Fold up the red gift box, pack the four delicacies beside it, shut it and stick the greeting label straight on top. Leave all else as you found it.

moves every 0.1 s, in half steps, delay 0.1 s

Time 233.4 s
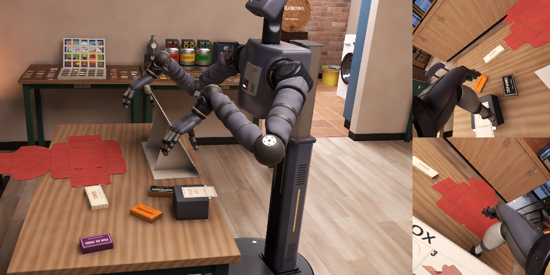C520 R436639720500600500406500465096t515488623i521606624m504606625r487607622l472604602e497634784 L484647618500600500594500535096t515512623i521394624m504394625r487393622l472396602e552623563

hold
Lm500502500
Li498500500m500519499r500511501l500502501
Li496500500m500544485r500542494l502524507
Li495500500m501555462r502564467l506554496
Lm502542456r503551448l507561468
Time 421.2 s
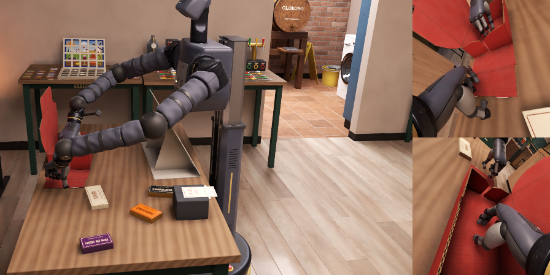C520 R367693703500600499486499401030t515525624i523567625m506571625r490541564l478540558e399623796 L373694632495600506557508418030t516484607i516422608m506456575r490460566l479461560e460623608

L496512500
R503536505 L496520500
L494524501
L493522499
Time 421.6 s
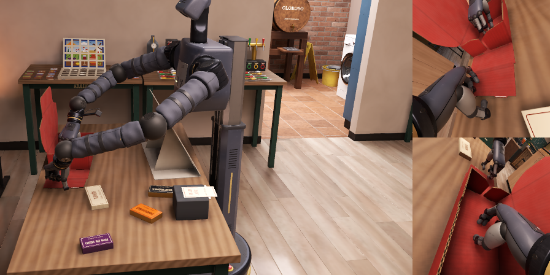C520 R367693703500600499486499401030t515525624i523567625m506571625r490541564l478540558e399623796 L373696632495600506557508418030t516484607i516422608m506456575r490460566l479461560e460625609

L495516498
L496508500
L495508507t499500500
R503538505 L493508517
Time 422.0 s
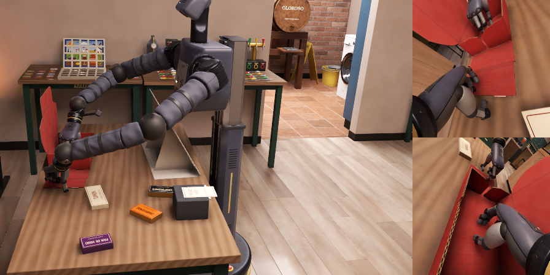C520 R367693703500600499486500401030t515525624i523567625m506571625r490541564l478540558e399623796 L373697633495600506557508418030t516484607i516422608m506456575r490460566l479461560e459626610

L493506524
L494506522
L494506514
L495506512502502499500
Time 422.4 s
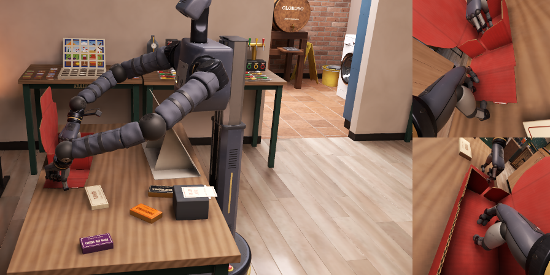C520 R367693702500600500486500401030t515524624i523567625m506571625r490541564l478540558e399623796 L373697636495600505557507418032t514486607i516422608m506456575r490460566l479461560e459626610

L494496510
L492482511t503498499
L493468513504500503500t504497499e505480484
L493462517506500503500t504496498
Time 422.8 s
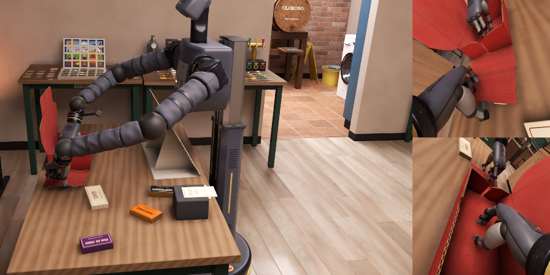C520 R367693702500600500486500401030t515524624i523566625m506571625r490541564l478540558e399623796 L373693636495600506556508418032t514486608i516422608m506456575r490460566l479461560e460623608

L492462527508500502500t504496498
L492464527508500502500t504496498
L492476507501504502500t505496498
L493496479494506501500t504496498
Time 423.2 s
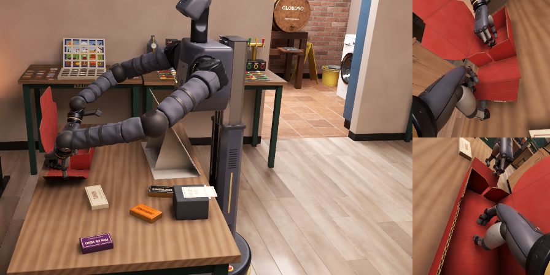C520 R367693703500600500486500401030t515524624i523567625m506571625r490541564l478540558e399623795 L372685638492599509554512417029t516483607i516422608m506456575r490460566l479461560e461621606

L494524464493506499500
L499546464494506501500t499500500
L500556475495506503500t498503501
L501550488496508505500t498503501
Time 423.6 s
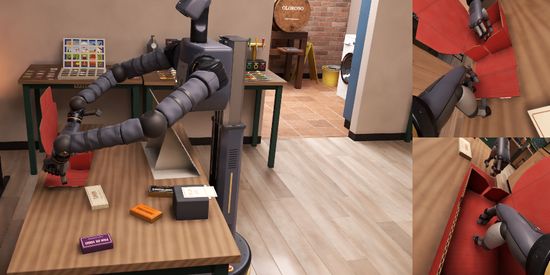C520 R367693703500600500486500401030t515525624i523567625m506572625r490541564l478540558e400623796 L373693631491599505550509414028t518482606i516422608m506456575r490460566l479461560e460624608

L497532504498508505500t498502501
L495514516501508506500
L495506528501510506500
L495502537500512509500e502502499
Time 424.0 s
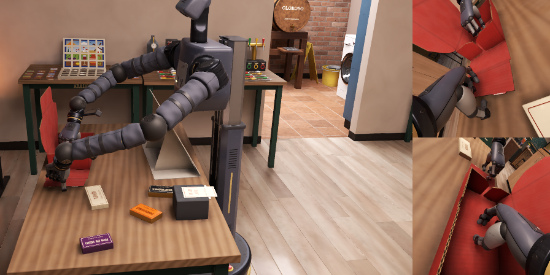C520 R367693703500600500486500401030t515525624i523567625m506572625r490541564l478540558e399623796 L373696635487599505544511411030t516484607i516422608m506456575r490460566l479461560e460627610

L495492537502514512500e506500494
L496484539508518514500e507504496
L495482550509522516500
L494482565507524517500t502494497
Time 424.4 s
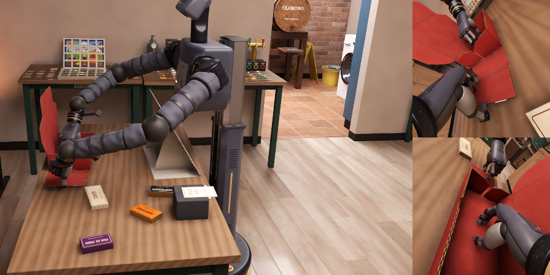C520 R367693702500600501486501401033t514520624i523566625m506571625r490541564l478540558e399622795 L373693639476597510531517406036t514490610i516422608m506456575r490460566l479461560e462627608

L495484571507524517500
R504538507t502510499m500500501 L495488571508524514500t502491496
Rt504519498i501505500m500499500r500500499l501500499 L494490565507516508500t502490496
R506536499t505525498i501503501m500497500r500500497l500500498 L492492557t502490495
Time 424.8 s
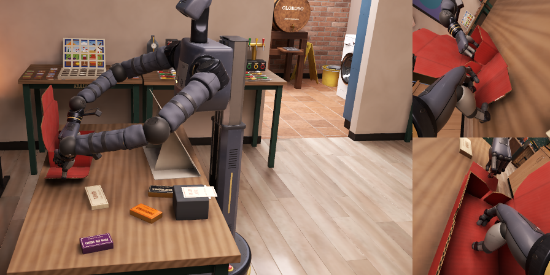C520 R366693704500600502486502401042t511508624i522563624m506568624r490541564l479540558e399622796 L372688649468594515516521403035t515489609i516422608m506456575r490460566l479461560e462628609

Rt505529496i501502500m500497499l501500498 L492488548t502489495
Rr500500497l501500498 L493484542501502497500t502491495
R506536499r500500497l501501498 L492484541495500496500
Rt505517498i500502501m500501500l500500498 L492484541490498494500e485472497
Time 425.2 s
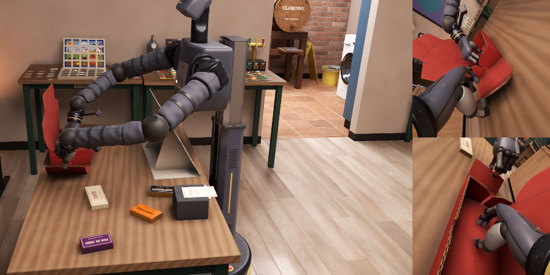C520 R366693704499600502486502401027t511522623i523564623m506565623r490541561l479540555e399622796 L372682655469594514515519403024t516478604i516422608m506456575r490460566l479461560e461625608

Rt504508500i500504501m500503501r500500497l500500498 L491482541487498489500t502501499
R506534499t504503501i500505502l500500498 L490476540484498483500t501503500
Rt503501501m500503501r499501499l500501499 L491478546478498480500t500504501
Rt503500501i500506502m500503501 L489482551474498478500t500504501
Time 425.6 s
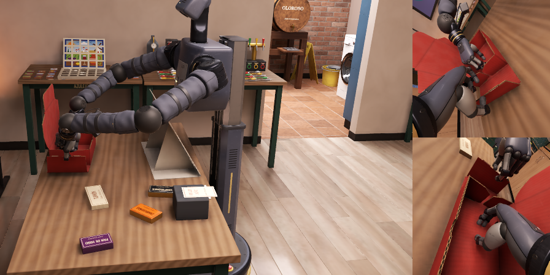C520 R366693703500600501486501401026t512525623i523564624m506568624r490541558l479540553e399622796 L371677664479598501517504402024t517478605i516422608m506456575r490460566l479461560e453617611

Rt503500501r500501502l500500502 L488490554472498477500t500504501
Rt503499501r500500503 L487498552473500480500
Ri501507501r500499503l501499503 L490502533484500488500t499503500
R505536502m500502501r500499503 Lt499503500
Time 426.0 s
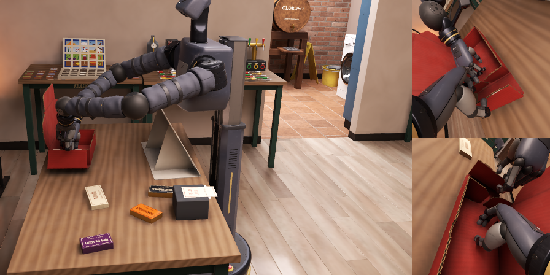C520 R366693703500600500486500401028t512524623i523565624m506569624r490541561l478540555e399622796 L370675674492598483517485403028t517482606i516422608m506456575r490460566l479461560e442610621

Rt503499501l501499502 L495504498499500498500
R506536503r500500502
Rl500500501 Lt499501499
Rl500500501
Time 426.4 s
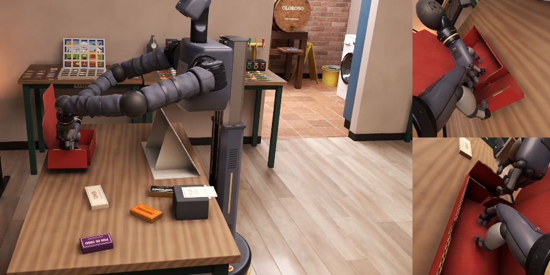C520 R366693703500600500486500401030t512524623i523567624m506569624r490540563l479539557e399622796 L370675673493598483517484403030t516485607i516422608m506456575r490460566l479461560e442610622

Rt503499501r500500501
Rt503500501
Rt503501501i500503501
Rt503502501m500501501r500500499l500500499
Rr500500498
Lt499500499
Rt503500501 L495504496502500504500
L496508475507496521500e533502455
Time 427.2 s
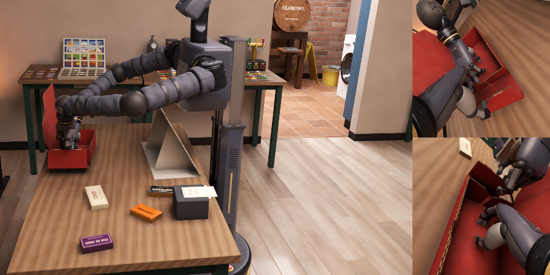C520 R366693703499600500486500401030t512524623i523568624m506570625r490540562l478539557e399622796 L370675673492598483517485403030t516484607i516422608m506456575r490460566l479461560e443610621

Rm501502501r500500501 L497512452515492537500
Rt503499501l501500501 L502512440523496531500
R506536503 L505512438528504514500t501500500
R506526503i501504501r500500501 L504516436526508506500
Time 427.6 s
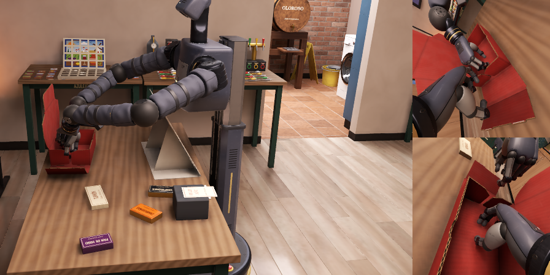C520 R366693703499600500486500401030t512524623i523567624m506569625r490540563l479539558e399623796 L370677662472596498521504402030t515484607i516422608m506456575r490460566l479461560e456616608

R505516504r500500501 L504524436522506504500
R506500503 L506530444517504502500
R506486506i500503501 L506532456511504503500
R500484521r500500501l500500501 L504524478
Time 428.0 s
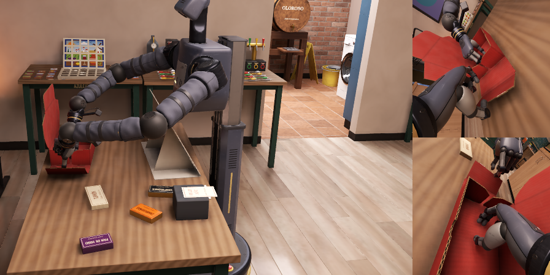C520 R367692704501600500486501401033t514523624i524571625m507571625r490540564l479539558e400622797 L371682651469594512517518403030t516484607i516422608m506456575r490460566l479461560e462624606

R493492538t501499500r500500502l500500502 L502516495
R492502548e509490534 L500512504e496498505
R492504548 L500514504
R495514528 L498512505
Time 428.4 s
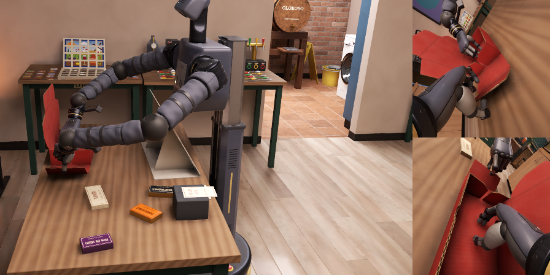C520 R365691713501600500486500401034t515522624i523571626m507571626r490540566l479539560e402620804 L372685650469594512516518403030t516484607i516422608m506456575r490460566l479461560e462625607

R499526507 L499512507
R500532500 L499510510
R501538502i500501500 L498512513
R502540504i500502500m499502500 L494522526504502500500
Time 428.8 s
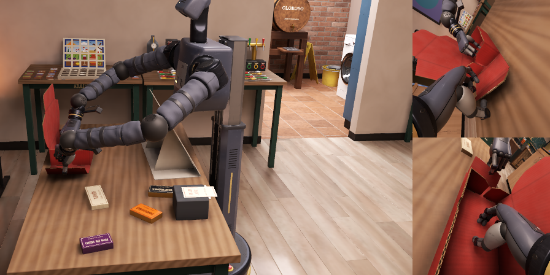C520 R365693713500600499486499401035t516520624i524570625m507570625r490540566l479539560e402621804 L372687653469594512516518403030t516484607i516422608m506456575r490460566l479461560e461626609

R502540504t499502501 L490530537507502501500
Ri500503500 L489522542507502501500
Rm500502501 L489508542
Rt498503501i500504501 L489496535502500499500
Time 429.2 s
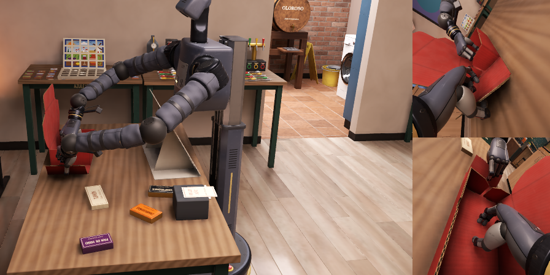C520 R365693713500600501486501401036t516520624i523571625m506571625r490540566l479539560e402621803 L371690661468593517515522404030t516484607i516422608m506456575r490460566l479461560e459630613

Rt498504501 L491488530
Rm500502501 L493476524e492482493
Rt497504500 L493470520497500499500
Rt497504500m501502501 L490472519492498498500
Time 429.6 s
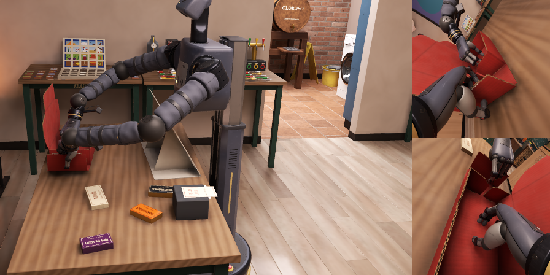C520 R365693713500600501485501401036t516520625i523571625m506571625r490540566l479539560e402621803 L370685667468594516515522403031t516485607i516422608m506456575r490460566l479461560e458627612

Rt497505500i501504501 L490472524489496492500
Rm501503501 L488472533486498487500
L487476543483500484500
L485480551478498480500t500497499
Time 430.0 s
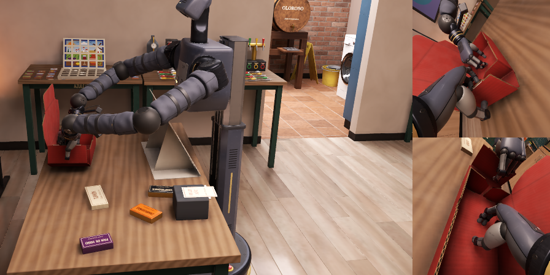C520 R365693713500600501485501401036t516520625i524571625m507572625r490540566l479539560e402621803 L370678672475597505517509402033t516487608i516422608m506456575r490459566l479461560e452618613

Rt496506499 L484486559474498478500r500501501
L484498563473500476500t501495498e435454569
Rt496506499m500502501 L485508560476500477500t501494498
Ri501505501 L490514540486500483500t501493497
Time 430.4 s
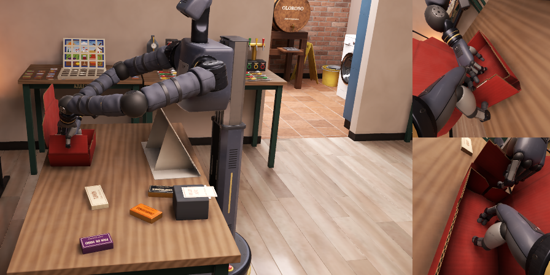C520 R365693714500600500485500401036t516521625i524572625m507572625r490540566l479539560e402621803 L368674683490598484517486402034t516488608i516422608m506456575r490459565l479460559e439608626

Rt496506499 L492520515t501492497
hold
Rt495506499 Lt501493497
L495522498504498495500
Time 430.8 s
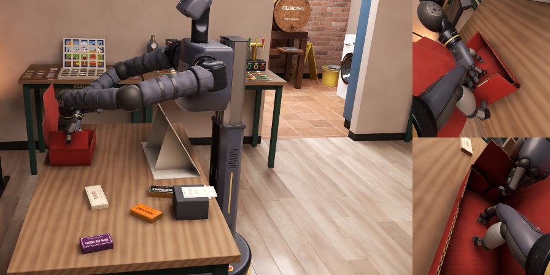C520 R365693714500600500485500401037t516521624i524572626m507573626r490540566l479539560e402622804 L368674685491598481516483403030t516485607i516422608m506456575r490459564l479460559e437607629

Rm499501500 Lr500501504l501502502
Rm499500500 Lt500495497
Ri501503500 Lr500501505
Lr499501506
Rt495507499 Ll501502503
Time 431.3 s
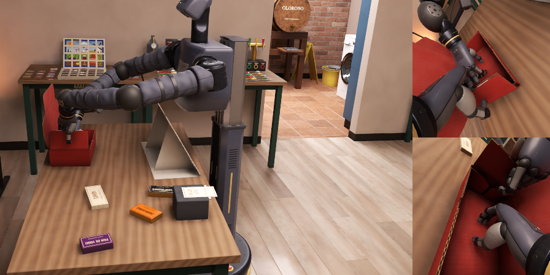C520 R365693714500600500485500401037t515521624i524573625m506573625r490540566l479539560e402622804 L368673685491598481516483403029t516484607i516422608m506456575r490460563l479461559e437607629

Rm501499500
Lr500501507
L496522493507498496500t500496496r500500507
Ri500501501 L499510469519496506500r500500508
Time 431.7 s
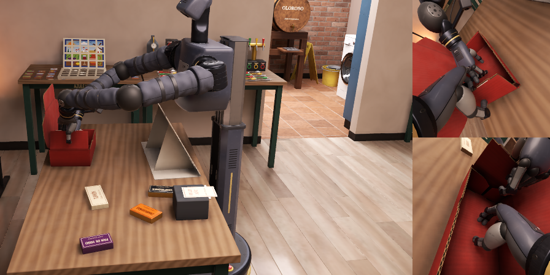C520 R365693714500600500485500401037t515521624i524574625m506572625r490540566l479539560e402621803 L368673685490598482516484403029t516483607i516422608m506456575r490460564l479461560e437607628

Ri500500501 L504496444532496517500r500500508
L506482431535498522500r500500503
Rm500499501 L506470431530498522500r500500502l500499500
Rt495509499 L504462441523500517500t500503500r501500500l500499498e557508442
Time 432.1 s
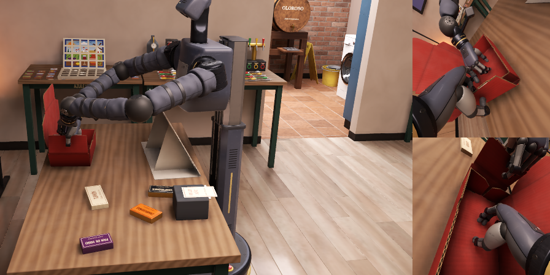C520 R365693713500600500485500401037t515520624i524572626m506572625r490540566l479539560e402622804 L370668673475597503518508402024t516478605i516422608m506456575r490460571l479462562e451613611

Ri500501500m500500501 L507460446517502511500t500505502r500500498l500499498
Rt495510499m500501500 L517466434512502505500t500505502
L531478418508500502500
Rt495510499 L543490402504500500500r500500498e569496451
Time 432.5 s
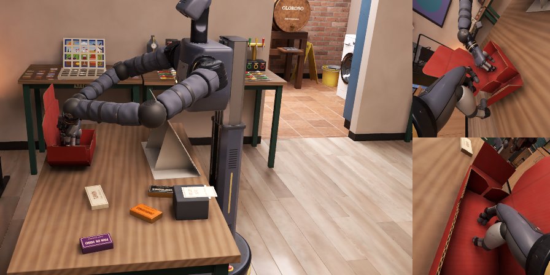C520 R365693713500600500485500401037t515521625i524573625m507572625r490540566l479539560e402621804 L375660659469594512516518403029t516483607i516422608m506456575r490460570l479461560e463613601

Rm500499500 L549498401504502498500r500500498e569492456
Ri500499501 L528502437r500500498
Rt495510498 L504504478r500500498
hold
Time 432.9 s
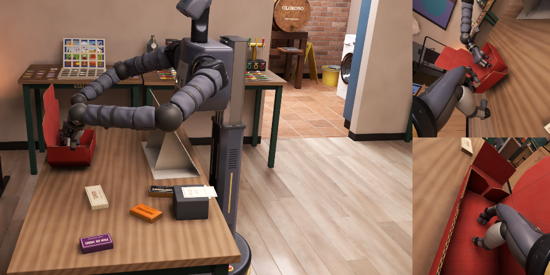C520 R365693713500600500485500401037t515520625i524572626m506572625r490540566l479539560e402621803 L383659645469594514516520403029t516483607i516422608m506456575r490460568l479461559e473612595

Rt496511498
Rt496512498
Ri500499500 L493506499
L491508500
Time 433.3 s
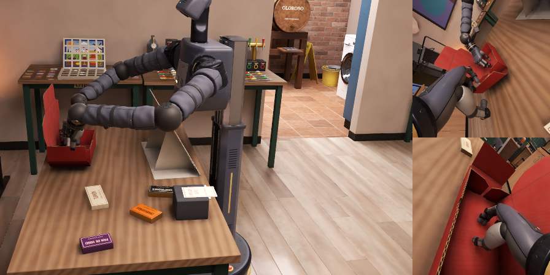C520 R365693713500600499485499401037t515521625i524572626m506571625r490540566l479539560e402621804 L383659645469594514516520403029t516483607i516422608m506456575r490460567l479461559e473611595

Ri500499499
Rt496512498
Ri499498499 L492506498
Rt496512498
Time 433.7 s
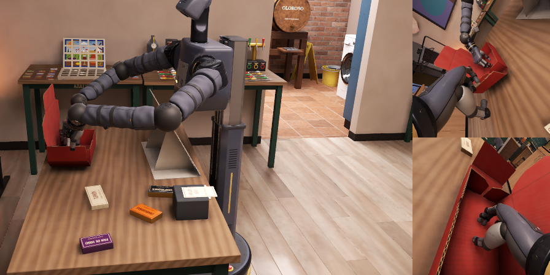C520 R365693714500600500485500401037t515521624i524573625m506572625r490540566l479539560e402621803 L382659645469594514516520403029t516483607i516422608m506456575r490460567l479461559e472612595

hold
Ri500498500 Lt500501501i500499502
Lt501505508i500493510m499499511
Rm500500501 Lt501513515i501483516m498490532
Lt497522515i506475513m499461547
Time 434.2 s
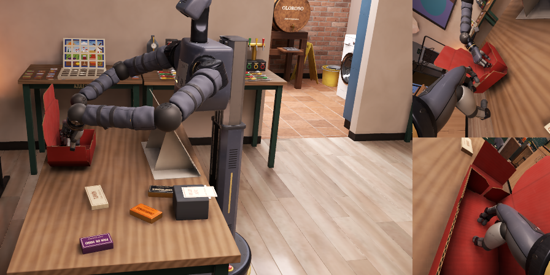C520 R365693714500600501485501401036t515521624i523572625m506572625r490540566l479539560e402621803 L382659645469594514516520403035t517487612i516417615m506457581r490460567l479461559e472612595

Rt496513498 Lt495523508i505483506m501441537
Ri500498500 Lt500514502i506494502m502448518
Rm499501500 Lt501507499i503498500m502475503
Lm500491499
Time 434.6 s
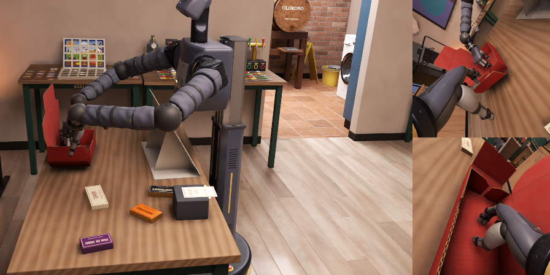C520 R365693714500600500485500401036t515521624i523572625m506572625r490540566l479539560e402621803 L382659645469594514516520403096t515510624i522397625m506399626r490460567l479461559e472612595

Rt496513497
Rm500501501
Ri500497501 Lm500499500
hold
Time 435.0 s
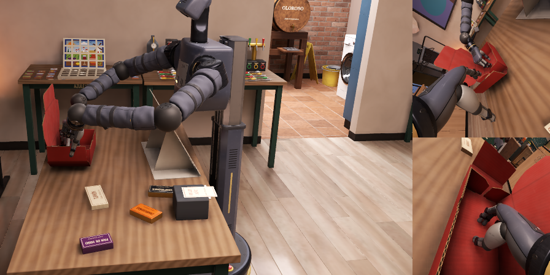C520 R365693713500600500485500401033t514523624i524572625m506571625r490540566l479539560e402621803 L382659645469594514516520403096t515512623i523394624m506394625r490460567l479461559e472612595

hold
R503536510t501502500i500502501m501503501 L494520489507502501500t500492501i501503501m500504500
R502532512t501498501i500504501m501504501 L494534480514504504500t500484501i501512501m500512500
Rt503492502i500504501m501504501 L494542476518504504500t500485501m500512500
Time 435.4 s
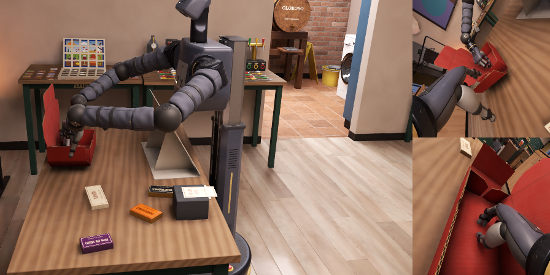C520 R365693713500600497486497401021t511534622i524568625m506570625r490540566l479539560e402622804 L382662644469593518515523404096t515508624i524396625m506396625r490460567l479461559e473615596

R502532508t503489503 L493542479517504502500t500487500i500511500m500512500
Rt504487503i500504502m501504502 L495544491513504502500t500487500i500510499m500512500
Rt505485503i500505502 L493544504511504503500t500485500i500511500m500512500
Rt505484503i500506502 L493546508510504501500t500485500i500512500m500512500
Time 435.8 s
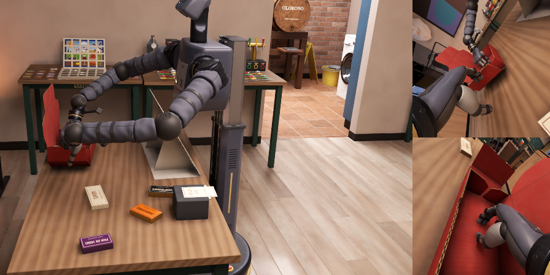C520 R365693713500600497486497401024t513531623i524568625m507571625r490540566l479539560e402622804 L382670641467590529511534407062t515489624i524413625m506413625r490460567l479461559e473623599

Rt504484502i500507501m500504501 L494548510510504501500i500513500m500512500
Rt504484502 L494546510510504501500t500498500i500511500m500511500e488524520
Rt503485502i500506500 L493546513510502501500t500499500i500505500m500505500e486524521
Rt503486502i500505500 L493538520510502501500t500501500m501500500r500500499e486524521
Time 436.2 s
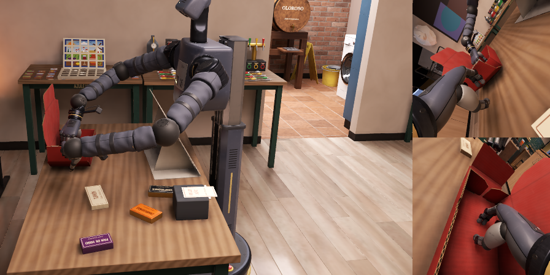C520 R365693713500600498486498401035t516523624i524572626m507573626r490540566l479539560e402622804 L381679644466586537507542410037t515479624i524427625m506427625r490460567l479461559e470629604

Rt502488502m499501501 L491530530510502501500t500490498i499505499m500504499r500500498l500499499
L489520538510504501500t500499500i500502500m500502500r500500499l500499500
Rt501492501m499500500 L489512542512504501500t500491498i499505499m500505499r500500499l500500499
Rt501495501i500499500 L489496542510504497500t500504501i500499501m500499501r500500501l500500501
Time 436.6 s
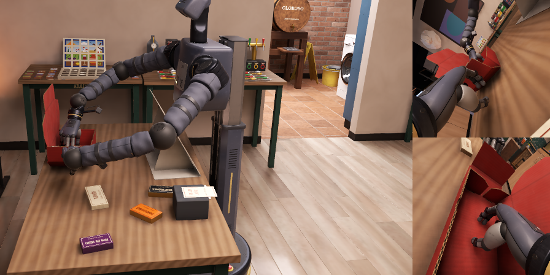C520 R365693713500600500486500401044t516516625i524576626m506574626r490540566l479539560e402621803 L380685651466583545504549413029t515474624i524430625m506430625r490460566l479461559e467633609

Ri500498500m500499500 L489484542510504493500i500499500
Rt501498500 L489478542509504491500
Rt500499500i500497499 L489478542508504489500m500499500
Rt500501500i500496499m500499500 L491476541506506490500
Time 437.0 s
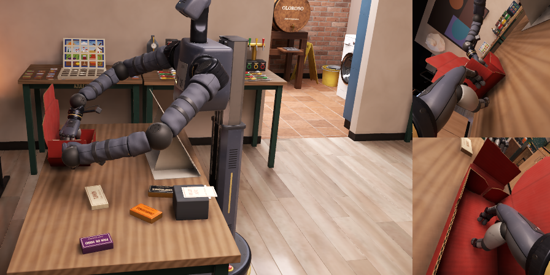C520 R365693713500600500486500401044t516515625i524575626m506573626r490540566l479539560e402621803 L379680660471581552505555417033t515477624i523430625m506430625r490460566l478461560e464634612

Rt500503500m500499500 L491476541506506490500e478490510
Rt499504500m500498500 L489480542508504489500e477492512
Rt499505500 L487484543508504489500e477496517
Rt499506500m500497500 L488490545507504487500i500498501e476498522
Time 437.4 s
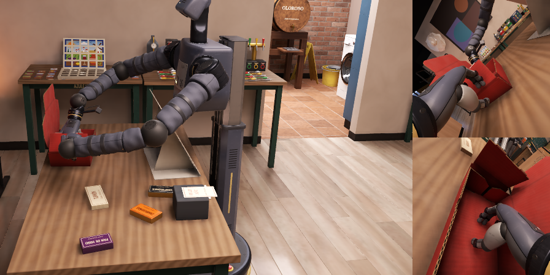C520 R365693713500600500486500401042t516516625i524572625m506574625r490540566l479539560e402621803 L378675670480580557506559420033t515477624i523431625m506429625r490460566l478461560e459632615

Rt499507500 L490496544505504488500
Rt499507500m500496500 L489504542500504487500i501497501
Rt499508500 L489512538491504487500
Rt499508500 L489518531480502488500
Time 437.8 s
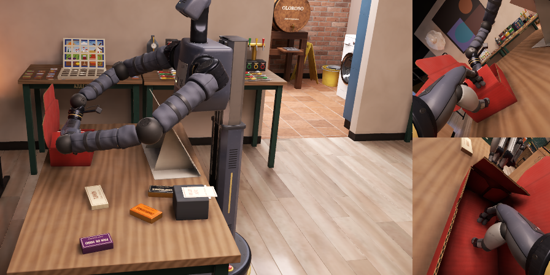C520 R365693713500600500486500401040t516517625i524572625m506572625r490540566l479539560e402621803 L377674679489580559509559420033t515477625i524430625m506429625r490460566l478461560e454631620

Rt499509499m500497500 L492524523472500490500i500497500
Rt499509499 L494524514467500493500i500499500
Rt499509499 L494526510465500494500i500501500e480464497
Rt499510499m501499500 L494524506463500495500
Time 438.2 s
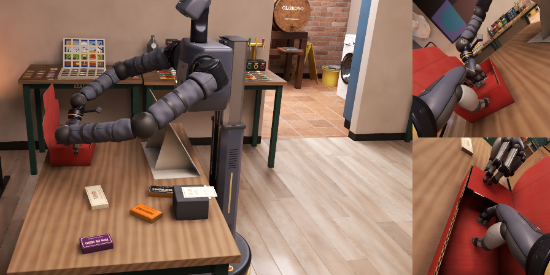C520 R365693714500600501486501401038t516519625i524572625m506571625r490540566l479539560e402621803 L376678683495591540511540409035t515477625i524428626m506429625r490460566l478461560e450625620

L493520504463500495500
R504534503t498511499 L495518503465500494500
Ri500500501 L495516503466500496500
Rt498511499 L495514503466500496500i499501499m500502500
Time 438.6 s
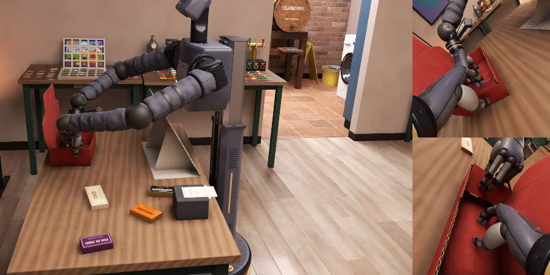C520 R365693714500600501485501401037t516520625i524572625m507571625r490540566l479539560e402621803 L376682683498599514512514402035t515478625i524429626m506428625r490460566l478461560e445617622

Rm499500501 L495514503465500494500
Rt498512498m499501500 L495512503465500494500
Rm499502500 L495510503465500494500i500501500e471456531
Rt498513498m500502500 L495510503466500496500
